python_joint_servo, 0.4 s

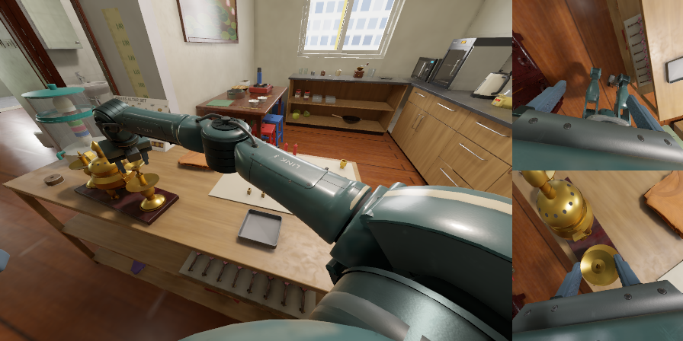R joints 94 -5 -90 29 -100 68 27, 712 -13 203, 46 8 -88, 16 -99 0, 57. L joints 108 43 -65 118 -59 114 -95, 314 160 355, 0 0 -100, 0 -100 0, 110. Torso joints 334. Base. Head -37 36. Camera 99 -53 518, 65 -49 -59, -60 -80 0
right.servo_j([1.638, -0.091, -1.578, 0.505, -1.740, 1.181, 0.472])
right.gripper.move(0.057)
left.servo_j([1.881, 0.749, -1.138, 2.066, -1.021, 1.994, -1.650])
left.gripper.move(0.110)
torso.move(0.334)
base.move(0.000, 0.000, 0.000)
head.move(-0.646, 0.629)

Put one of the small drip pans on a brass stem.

right.servo_j([1.633, -0.086, -1.582, 0.516, -1.744, 1.176, 0.480])
right.gripper.move(0.048)
head.move(-0.644, 0.629)
